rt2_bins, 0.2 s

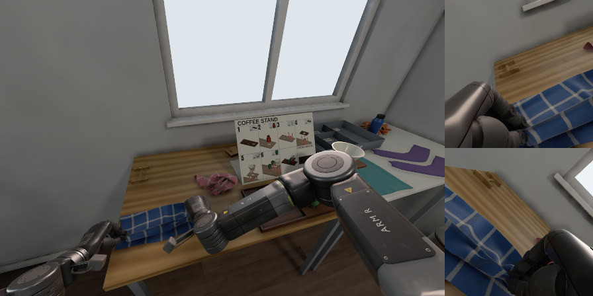R 505 34 809, 34 5 -94, 89 31 34, 0, tips 15 42 124, 19 54 127, 4 51 126, -12 43 120, -27 49 109. L 458 258 810, 37 -32 -87, -93 -14 -34, 0, tips 13 -44 124, 22 -49 125, 3 -49 125, -12 -47 122, -28 -49 109. Base. Camera 125 -11 1352, 82 -13 -55, -14 -99 1

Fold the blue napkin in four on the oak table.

0 123 128 127 128 127 128 255 128 128 128 128 128 128 128 128 128 128 128 128 128 128 128 123 127 126 128 127 128 255 128 128 128 128 128 128 128 128 128 128 128 128 128 128 128 128 128 128
